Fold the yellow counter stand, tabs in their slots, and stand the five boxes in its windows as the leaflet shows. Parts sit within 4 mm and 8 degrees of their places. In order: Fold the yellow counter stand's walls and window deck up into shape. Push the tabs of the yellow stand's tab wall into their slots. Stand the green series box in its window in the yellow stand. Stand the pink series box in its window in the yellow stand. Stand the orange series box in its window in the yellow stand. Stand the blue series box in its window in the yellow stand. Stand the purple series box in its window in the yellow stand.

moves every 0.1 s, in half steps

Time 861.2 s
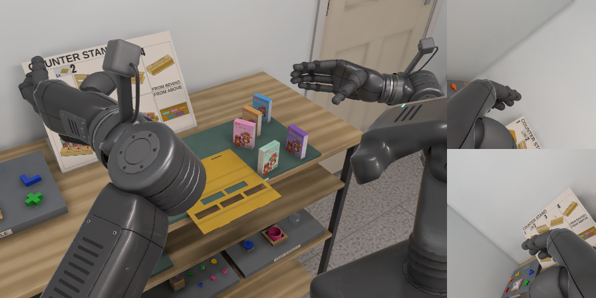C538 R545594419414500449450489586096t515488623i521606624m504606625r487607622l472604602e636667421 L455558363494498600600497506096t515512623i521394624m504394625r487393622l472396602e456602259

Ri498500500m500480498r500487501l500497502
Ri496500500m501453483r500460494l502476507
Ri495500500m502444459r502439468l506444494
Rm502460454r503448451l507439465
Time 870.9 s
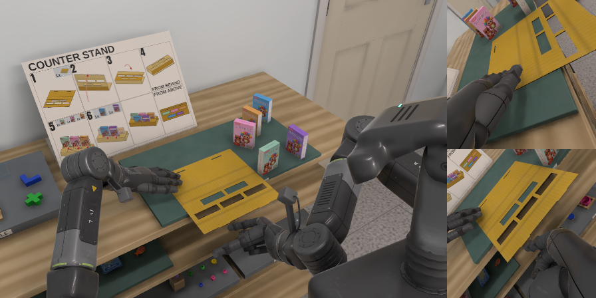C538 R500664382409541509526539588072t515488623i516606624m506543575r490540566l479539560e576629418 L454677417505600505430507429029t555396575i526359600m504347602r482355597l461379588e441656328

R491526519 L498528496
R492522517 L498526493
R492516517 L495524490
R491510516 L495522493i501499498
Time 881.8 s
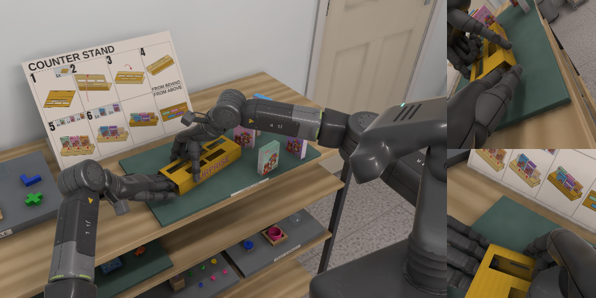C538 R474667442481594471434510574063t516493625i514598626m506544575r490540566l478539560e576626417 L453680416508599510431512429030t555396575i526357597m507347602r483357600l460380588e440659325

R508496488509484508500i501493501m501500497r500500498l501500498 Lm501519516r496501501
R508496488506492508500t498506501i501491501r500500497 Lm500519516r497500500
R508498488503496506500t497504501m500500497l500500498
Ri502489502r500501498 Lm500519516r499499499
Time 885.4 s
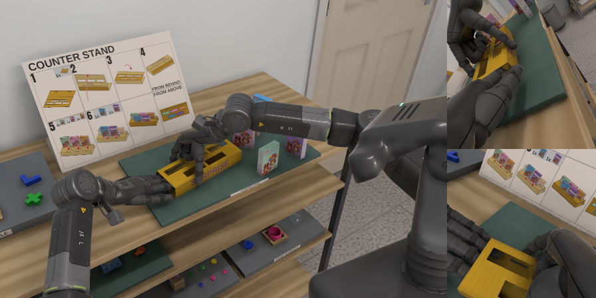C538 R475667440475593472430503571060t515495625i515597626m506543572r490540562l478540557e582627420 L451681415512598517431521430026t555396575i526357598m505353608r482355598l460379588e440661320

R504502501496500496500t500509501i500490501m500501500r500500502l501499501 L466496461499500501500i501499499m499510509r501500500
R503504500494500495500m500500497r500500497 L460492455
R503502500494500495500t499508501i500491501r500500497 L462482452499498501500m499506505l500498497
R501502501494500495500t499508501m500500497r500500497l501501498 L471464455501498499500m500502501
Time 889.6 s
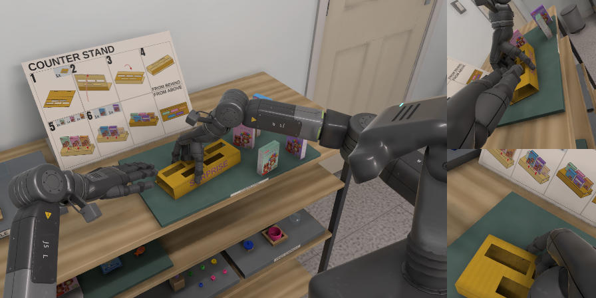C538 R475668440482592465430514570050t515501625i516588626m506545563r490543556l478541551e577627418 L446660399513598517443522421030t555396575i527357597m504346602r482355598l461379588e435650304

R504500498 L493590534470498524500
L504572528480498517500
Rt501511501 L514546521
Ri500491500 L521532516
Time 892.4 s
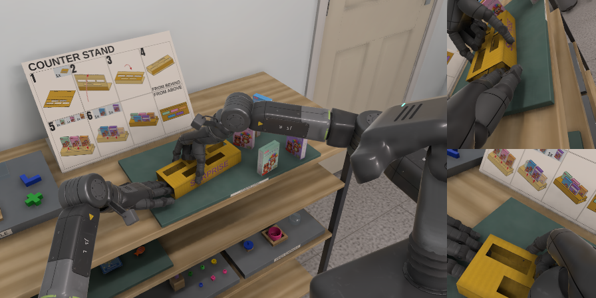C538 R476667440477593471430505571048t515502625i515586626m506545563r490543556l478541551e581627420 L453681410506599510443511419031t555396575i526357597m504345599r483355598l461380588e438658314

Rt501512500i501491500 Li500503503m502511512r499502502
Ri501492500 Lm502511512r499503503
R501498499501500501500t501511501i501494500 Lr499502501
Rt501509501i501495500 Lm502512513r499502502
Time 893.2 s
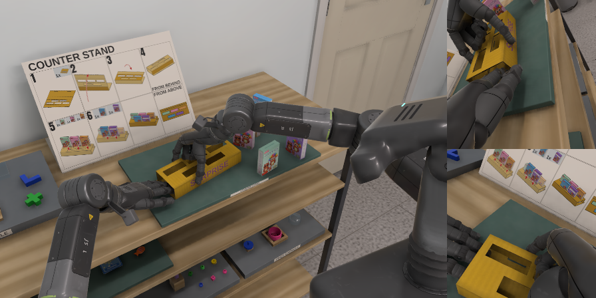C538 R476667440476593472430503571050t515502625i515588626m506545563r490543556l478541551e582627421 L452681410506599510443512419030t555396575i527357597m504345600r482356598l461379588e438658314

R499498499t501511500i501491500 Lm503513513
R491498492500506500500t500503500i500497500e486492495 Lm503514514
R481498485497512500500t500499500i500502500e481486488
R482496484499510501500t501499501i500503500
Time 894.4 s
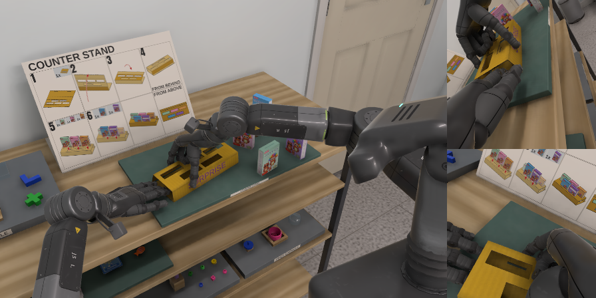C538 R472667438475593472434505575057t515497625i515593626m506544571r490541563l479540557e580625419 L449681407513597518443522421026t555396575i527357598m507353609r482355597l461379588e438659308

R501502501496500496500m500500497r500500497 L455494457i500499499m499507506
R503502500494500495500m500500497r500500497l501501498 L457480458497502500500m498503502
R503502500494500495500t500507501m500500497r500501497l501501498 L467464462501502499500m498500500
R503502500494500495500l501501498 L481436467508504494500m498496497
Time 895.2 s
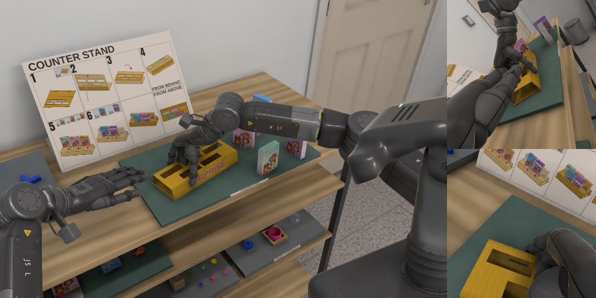C538 R472668438480592466434513574054t514499625i515592626m506544564r490542557l479541552e576626417 L441656394523593529442537427030t555396575i527357597m504348603r482355597l461382591e436651298

L509398481516506485500l499496495
L509416484514506488500
L506438487511504491500e499500510
L504464493
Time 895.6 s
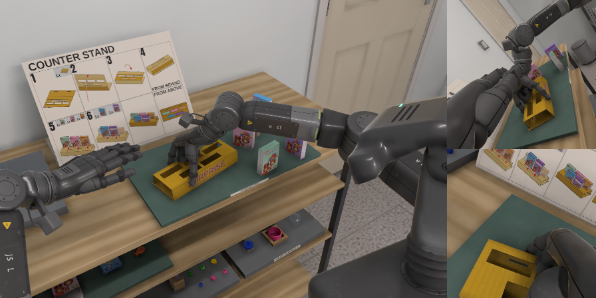C538 R472668438480592466434513574054t514499625i515591626m506545563r490542556l478542551e575626416 L443641392531588537443548433030t555396575i527357597m504347602r482355597l461380588e435649298

L503486497
hold
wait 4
L504498501
hold
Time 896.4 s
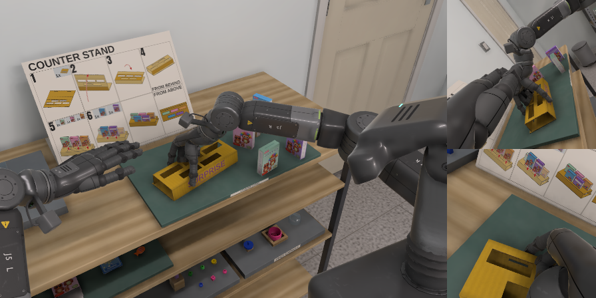C538 R472668438480592466434513574054t514499625i515591626m506545563r490542556l478542551e575626417 L443641392531588536443548433030t555396575i527357597m504347602r482355597l460379588e435649299

hold
hold
R503504497t501509501i500491500r500501500
R503504497499500499500t501515501i501486500
Rt501516501i501485500
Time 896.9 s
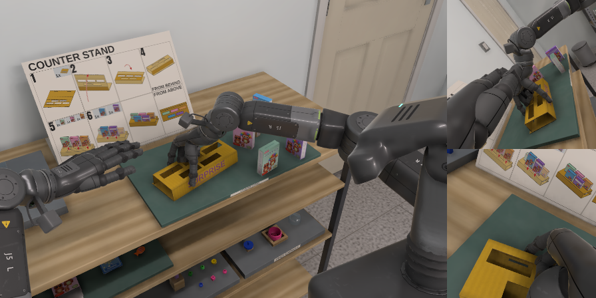C538 R472668438480592466434514574053t515500625i516590626m506545563r490543556l478542551e575626416 L443641392531588536443548433030t555396575i527357597m504347602r482355597l460379588e435649299

R506502497t501516501i501485500
Rt501516501i500485500
Rt501517500
R503500497
hold
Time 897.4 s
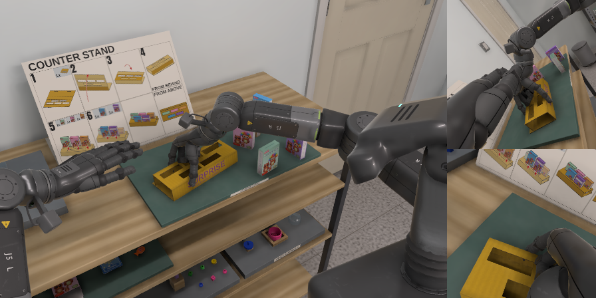C538 R473668438481592466434514574050t515502625i515588626m506545563r490543556l478542551e575626417 L443641392531588536443548433030t555396575i527357597m504347602r482355597l460379588e435649299

R504500496500500503500
hold
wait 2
R504500498
R504500498499500499500 Ll500501500
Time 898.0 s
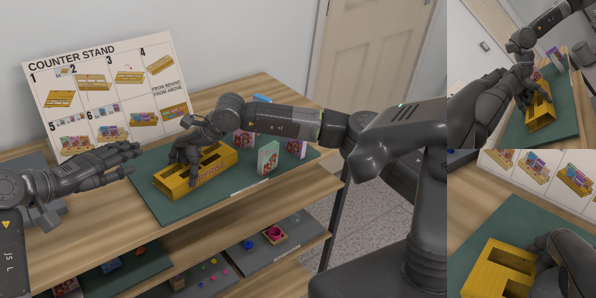C538 R473668438480592466434513574050t515502625i515588626m506545563r490543556l478542551e576626417 L443641392531588536443548433030t555396575i527357597m504347602r482355597l460379588e435649299

R504502498496500496500
hold
Ll499496495
R504504496499500499500
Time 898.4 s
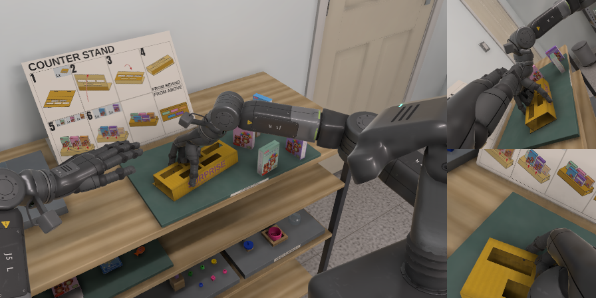C538 R473668438481592465434515574050t515502625i515588626m506545563r490543556l478542551e575626416 L443641392531588536443548433030t555396575i527357597m504347602r482355597l461381590e435649299

hold
hold
R504502498500500500500t499514501 L505524507490498508500
R506500497503500503500 L506554517481494515500
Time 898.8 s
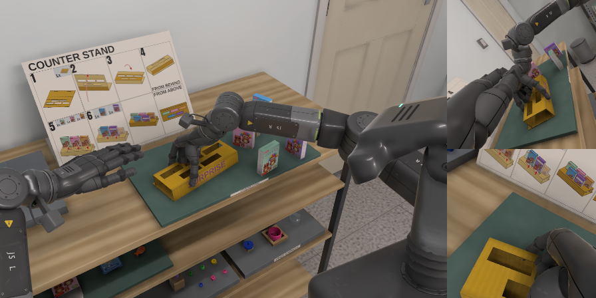C538 R473668438481592465434514574050t515502625i515588626m506545563r490543556l478542551e575626417 L443644392528590533442543431030t555396575i527357597m504347602r482355597l460380588e435649299

L510570522475492518500
Rt499513500i501488500 L508568524475490518500
L510568522477492520500
L508570524477492520500
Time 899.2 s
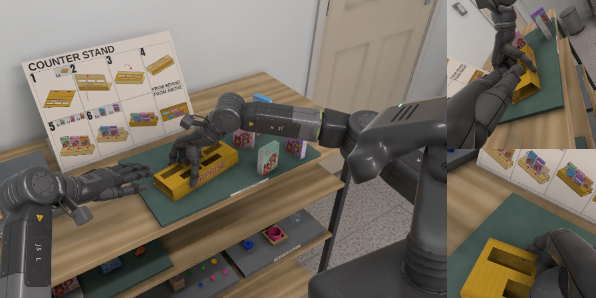C538 R473668438480592466434513574050t515502625i515588626m506545563r490543556l478542551e577626417 L444659397515597518443523422030t555396575i527357597m504347602r482355597l460379588e435650303

L508572524477492520500
L510568522478492518500
L514556521484494512500
L518540519
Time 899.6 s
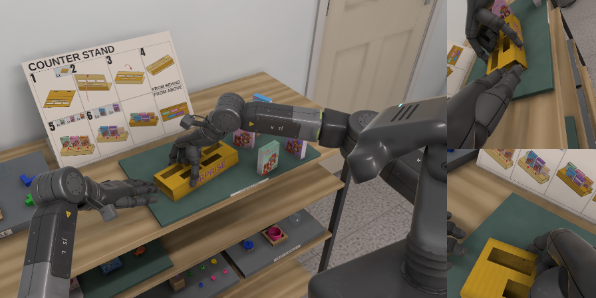C538 R473668438480592466434513574050t515502625i515588626m506545563r490543556l478542551e577626417 L445672401504600505445507417030t555396575i527357597m504347602r482355597l460379588e436653308

L519534517
L521530516
L524520519
L525506520
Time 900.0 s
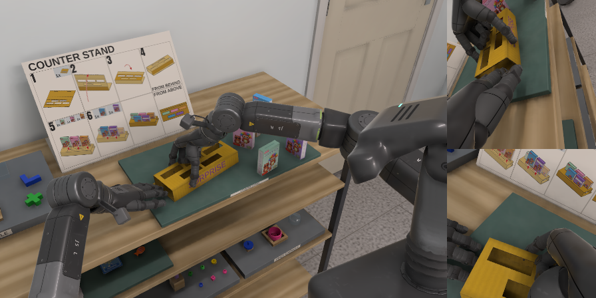C538 R473668438480592466434513574050t515502625i515588626m506545563r490543556l478542551e577626417 L449678405504600505445507417030t555396575i527357597m504347602r482355597l460379588e437655311

L527498521
L522498517501500501500
L515510508
L506520500
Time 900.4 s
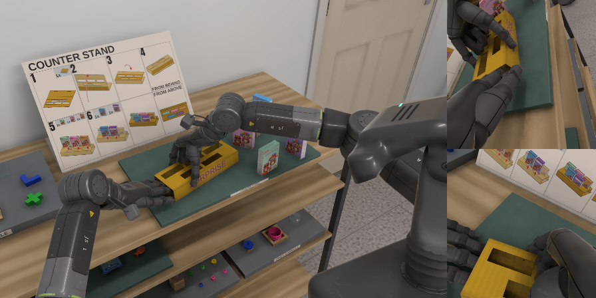C538 R473668438480592466434513574050t514501625i515588626m506545563r490543556l478542551e577626417 L452679408504600506445507417030t555396575i527357597m504347602r482355597l460379588e437657314

L500524494
L500524494
L501520496m500501502
Rt502513501i501489500 Lm500501502
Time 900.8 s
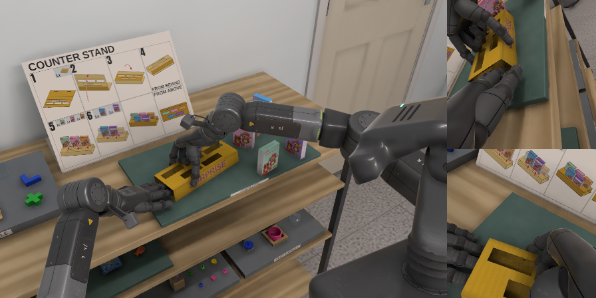C538 R473668438480592466434513574050t514502625i515588626m506545563r490543556l478542551e576626417 L452681407505599509445510417033t555396575i527355595m504342596r482353595l460379588e438658311

Li500502503m500502504r500502503
Li500503503m500505506
Li500503504m500505507r500503504l500501500
R500498497500500503500t502517501i501484500 Lm500506507r500504504
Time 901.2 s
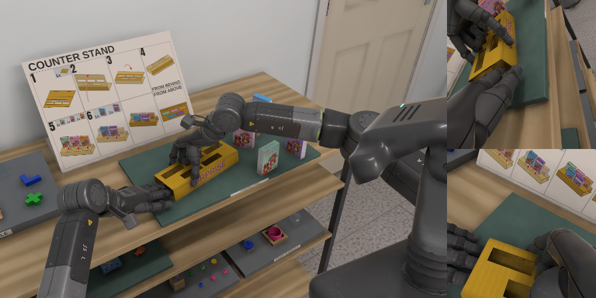C538 R473668438480592466434513574050t514502625i515588626m506545563r490543556l478542551e576626417 L452681407505599510445511417033t555396575i527355595m504342597r483354596l461380589e438658311

R500498497502500504500t502519500i501483499 Li500503504m500507508
R501496499504500504500t502520500i501481499 Li500503503l499496495
R501496499506500505500 Lm500508510r500503504
R501494499506500505500
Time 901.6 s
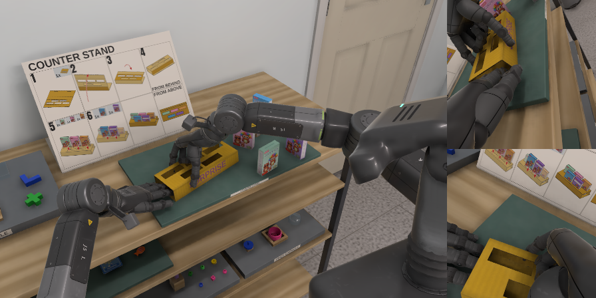C538 R473668438478592468434510574049t514502625i515588626m506545563r490543556l478542551e578626418 L452681407506599510445511417032t555396575i527356596m504343598r482354597l460380589e438658311

R501494499505502507500 Li500503503m500509511
R501494499506502505500t501519500i501484499 Li500503504m501510511r499503503
R501496499506500505500t502516500i501487500 Li501503503m501511511
R501496499506500505500t502514500i501489500 L501514496
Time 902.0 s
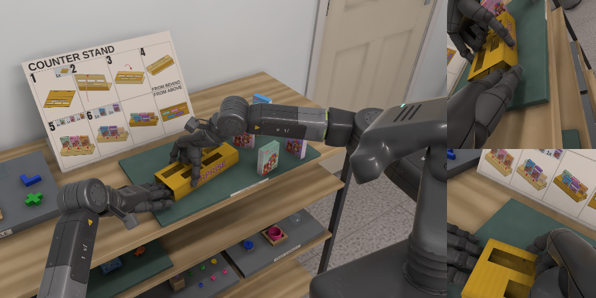C538 R473667437475593471434506575049t514502625i515586626m506545563r490543556l478542551e580625419 L452681408506599510445512417031t555396575i526357597m504345600r483355598l460380588e438658311

R501496499505500507500t502511500i501492500 Lm501510510r498502502
Rt502509501i501494500 Li501502503r498502502
R501496499503500503500t502507501i501496500 Li501503503r498502502
Rt501505501i500498500m500500501r500500501l500499501 Li501502503m501511511
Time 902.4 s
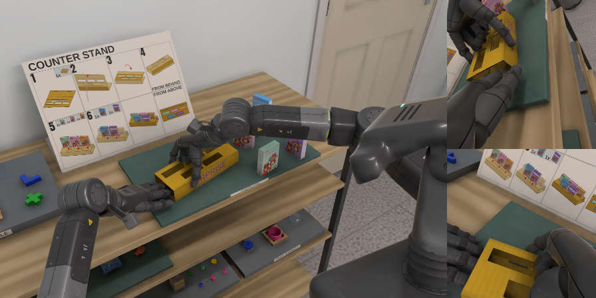C538 R473667437473593473434502575051t514501625i515588625m506545563r490543556l478542551e581625420 L452681408506599510445512417031t555396575i527357597m504345600r482356598l460379588e438658311

Ri500499500m500500502r500499502l500499502 Li501502502m502511511
R500498500t502509501i500494501
Rt503514500i501488500m500500501l501500500 Lm502511512
Rt502519500i501482499r500501499
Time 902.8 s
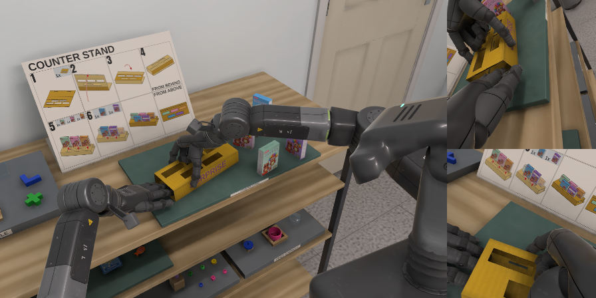C538 R473667437473593473434502575050t514501625i515588626m506544564r490542558l478541552e581625420 L452681408506599510445512417031t555396575i527357597m504345600r482356598l460379588e438658311

Rt503521500i502481499m500500499 Lm502512512r498501501
Ri501483499 Lm502513513l500498497
Rt502517500i501488500m500501499 Li501501502
R497500497501498501500t501508500i500494500 Lm502513513
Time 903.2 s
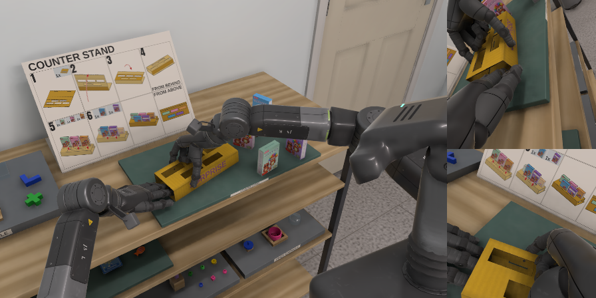C538 R473667437473593473434502575049t514501625i515586625m506545563r490543557l479541552e581625420 L452681408506599510445512417031t555396575i527357597m504345600r483356598l461379588e438658311

R491504492506496505500t499500500i500501500m500500501
R490504491507494507500t500499500i500501500 Li500504504m502514514
R494502492505496507500t501499501i501501500 Li500505505
R498500496i501500500 L501514496493502502500i500504503r499500501
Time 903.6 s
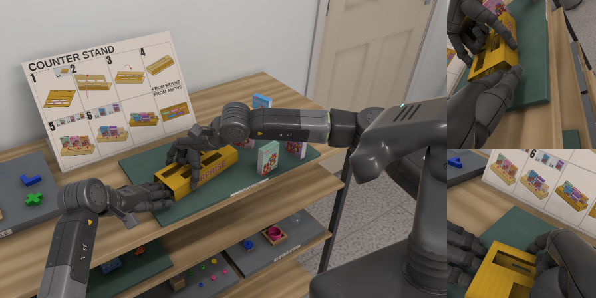C538 R472667437471593476432497573056t513497624i514591625m506545564r490543557l479541552e581625420 L452681408506599511445512417030t555396575i527358599m504346601r481356598l461380588e438658311

R501500496499500499500 L501512496500502497500i500501501m502514514
R501500496499500499500t501496500i501506500m500500502r500499502l500499502 L501510493504500496500i500500499r501500500
R501498496501500501500t501496500i501506501m500498505r500500503l500499504 L498504490504500496500i500499498r502500499
R503498500501500501500t501498500m500498505r500500503 L491502483503500497500i500498498r502500499
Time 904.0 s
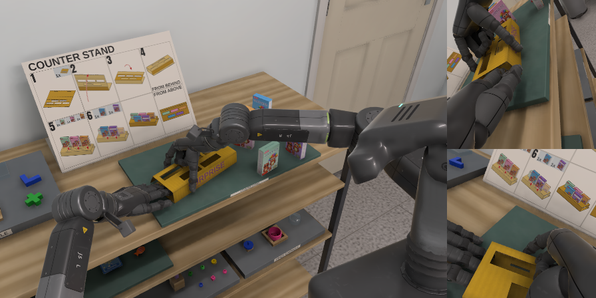C538 R471668436471593476431497573063t515492624i515598625m506543567r490542559l478540554e582625420 L452681407511598517446520418027t555396575i527358598m506351607r482358601l461380588e438659307

R504498504499500499500t501502500i500499500m500500509r500498508l501499506 L480502477501500499500m500511510r501501500
R503500503496500496500t500504500i499500500m500501506 L467500465500500500500r500497496
R501502499494500495500t500504500i500501500 L458496457
R501502499494500495500t500502501i500497501 L455486454497500500500m499507506
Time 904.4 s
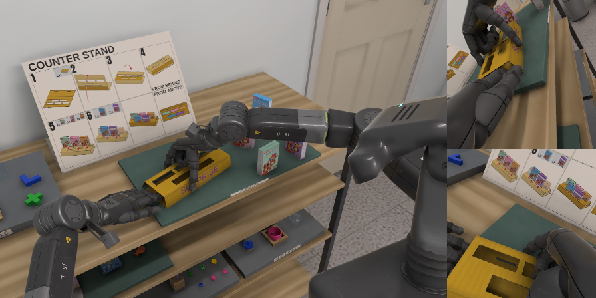C538 R471668436473593474431501573061t515496624i515599625m506544574r490540566l479539559e580626419 L445680401512597519446522419026t555396575i527357597m506354610r483359602l461379588e437657301

R503502500494500495500t500505501i500491501m500500498r500500498l500500499 L463474458499502499500m499505504
R501502501496500496500t500508502i500488502m500500497r500500497l500500497 L476448464504502496500m499501500
R503502500494500495500t500509501i500490501m500500497 L491420468512504492500m499494494
R503502500496500496500t500509502m500500497r500500497 L501402472517506491500m499491492
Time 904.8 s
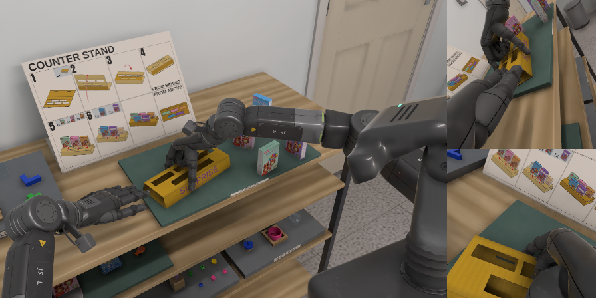C538 R471668436477593470432506573058t515497625i515594626m506544571r490540563l479539557e578626418 L441669394516596524446529421026t555396575i527357597m505355611r483358601l461379588e436652295

R503502500496500496500m500500497r500500497l501501498 L507396474518508486500m500490491
Ri500493501m500500497l501501498 L509398478518508486500m500493493
Rm500500497r500500497l501501498 L509396478518506486500
Rm500500497r500500497l500500498 L509408481516506488500
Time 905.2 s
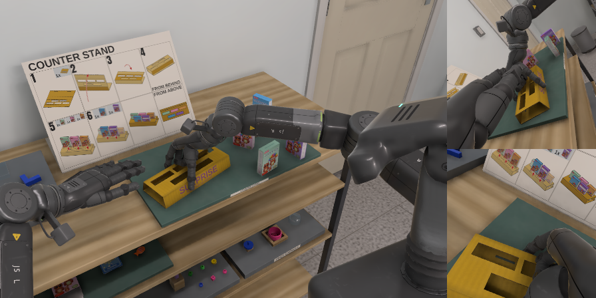C538 R471669437478593469432508572057t515497626i515595626m506544567r490540560l479541554e577626418 L443648390526590534445543428030t555396575i527357597m504347602r483358601l461379588e436648292

L508426485512504489500
Rt499507501m500500497r500501497l500500498 L505456491508504494500
L504476496
hold
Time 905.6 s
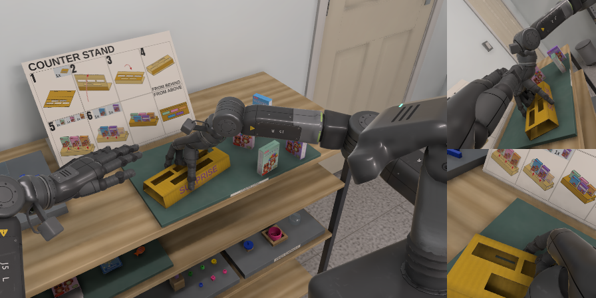C538 R471669437478592469432508572057t515498626i515595626m506544564r490541557l479541552e577626418 L443640389530587538445549432030t555396575i527357597m504347602r483358601l461379588e436647293

Ri500491501m500501498r499501499l500501499
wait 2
R504500498503500503500t500507501i500492501r500502499
R504498498506500505500
R506496497506500508500 Ll500501500
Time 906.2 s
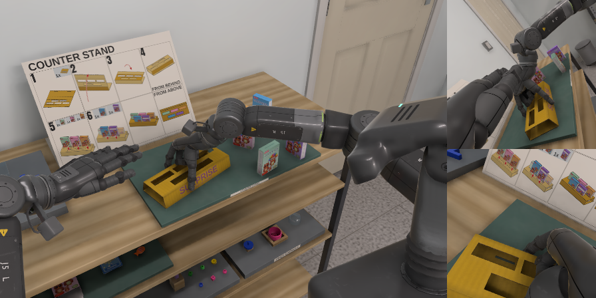C538 R471669437476593471431505573057t515497626i515595626m506545563r490543556l478542551e578626418 L443640389530587538445549432030t555396575i527357597m504347602r483358601l461379588e436647293

R506496497506500508500
hold
R501498499503500503500 Ll499496495
hold
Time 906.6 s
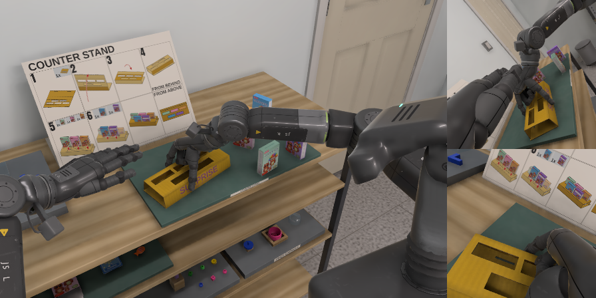C538 R472668436473592474431501573056t516498626i515593626m506545563r490543556l478542551e581626420 L444640389530587538445549432030t555396575i527357597m504347602r483358601l461382591e436647293

hold
R503500500499500499500
R503500500497500497500
R501502499497500497500
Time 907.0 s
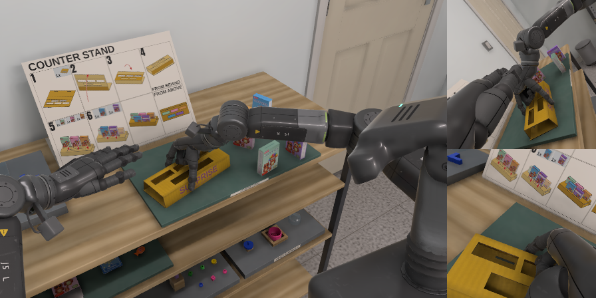C538 R472668436474593473431502573056t516498626i515593626m506545563r490543556l478542551e580626419 L443640389530587538445549432030t555396575i527357597m504347602r483358601l461380588e436647293

R501502499497500497500
R501502499496500496500t499507501
Lr500501500
R503502500497500497500 Lr500497496
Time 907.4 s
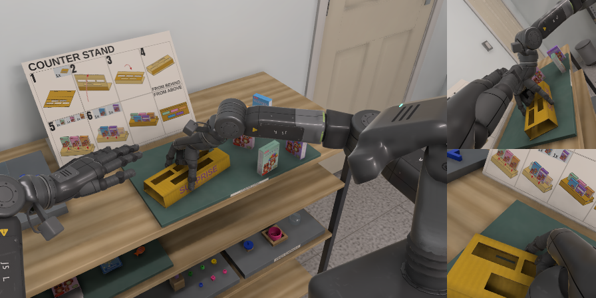C538 R471668436476592471432505573055t515498626i515593626m506545562r490543556l478542551e579626418 L443640389530587538445549432030t555396575i527357597m504347602r483359602l461379588e436647293

R503502500
hold
hold
R503502497
R506504497
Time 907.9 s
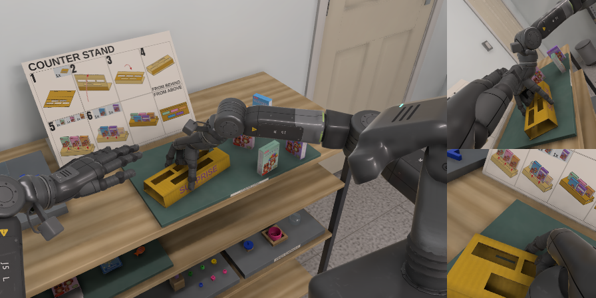C538 R471668437476592470432506573055t515498626i515593626m506545562r490543556l478542551e578626418 L443640389530587538445549432030t555396575i527357597m504347602r483358601l461379588e436647293

R507504495
R510504492
R510504492
R510504492
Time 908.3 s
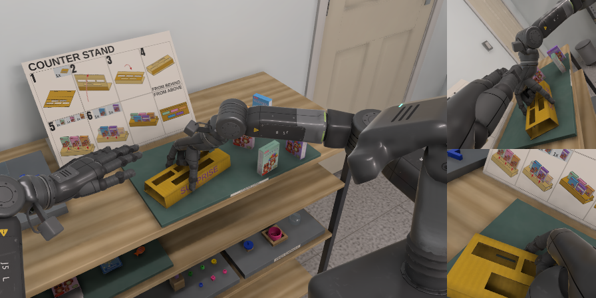C538 R472668436476592470432505573055t515499626i516594626m506545563r490543556l478542551e580626419 L443640389530587538445549432030t555396575i527357597m504347602r483358601l461379588e436647293

hold
R504504496
hold
hold
R504504496500500500500t501510501i500487501
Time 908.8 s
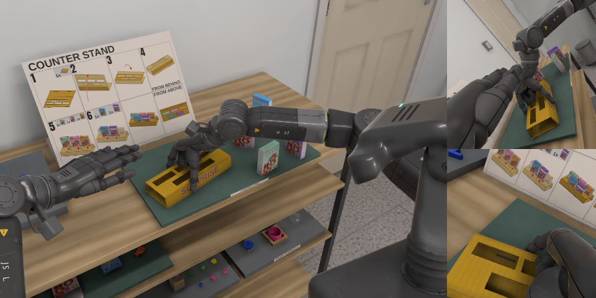C538 R473668436476592470432505573055t515499626i516594626m506545563r490543556l478542551e580626419 L443640389530587538445549432030t555396575i527357597m504347602r483358601l461379588e436647293

Rt501514501i500484501
R505506494501500501500
R505506494503500503500t501514501i500484501
hold
